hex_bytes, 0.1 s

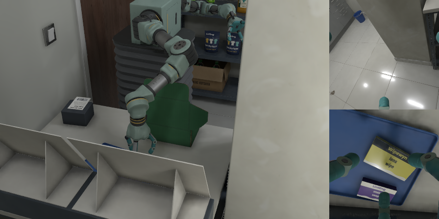R -108 974 1211, 0 100 0, 74 0 -67, 74, tips 0 -46 146, 39 22 146, -39 23 147. L 422 793 1976, 27 35 -90, -95 -4 -30, 142, tips 0 82 147, 71 -41 147, -71 -41 147. Base. Camera 1051, 0 54 84, 100 1 0

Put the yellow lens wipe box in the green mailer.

7FF7FE8938038017F2792800800800800800800800800800800800800800800800000800800800800800800800800800800800800
